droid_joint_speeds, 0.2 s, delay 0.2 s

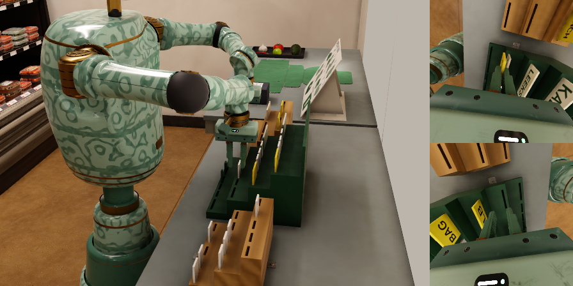R joints 96 26 -107 109 -119 88 -32, 398 -81 162, 0 1 -100, -100 0 0, 24. L joints 81 56 -89 124 -134 104 -54, 368 228 168, -1 0 -100, 100 1 -1, 4. Torso joints 415. Base. Camera 610 -1361 778, -19 90 -39, 98 20 -1

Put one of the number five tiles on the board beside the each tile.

[0.09, 0.57, -0.14, 0.16, 0.01, -0.07, -0.39, 0.78, 0.05, -0.79, 0.00, -0.33, -0.05, 0.16, 0.37, 1.00, 0.000, 0.000, 0.000, 0.00]
